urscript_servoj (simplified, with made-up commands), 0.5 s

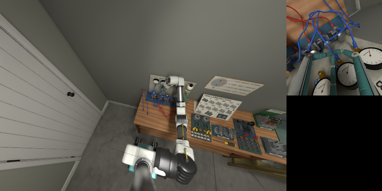R joints 54 8 -19 67 -150 97 169, 733 -43 234, 29 22 -93, 82 45 36, 5, tips 0 -9 199, 12 -3 200, -3 -4 198. Torso joints 535. Base. Camera 38 10 1184, 49 13 -86, 25 -97 0
servoj([0.9484, 0.1357, -0.3375, 1.1619, -2.6215, 1.6896, 2.9483])
rq_move(248)
set_thumb([0.000, -0.009, 0.199])
set_index([0.012, -0.003, 0.200])
set_middle([-0.003, -0.004, 0.198])
set_torso([0.535])
set_base([0.000, 0.000, 0.0000])

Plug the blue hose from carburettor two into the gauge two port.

servoj([0.9255, 0.1478, -0.3406, 1.2176, -2.6162, 1.7027, 2.9674])
rq_move(219)
set_thumb([0.000, -0.020, 0.200])
set_index([0.016, 0.010, 0.200])
set_middle([-0.017, 0.011, 0.200])
set_base([0.000, 0.000, -0.0001])
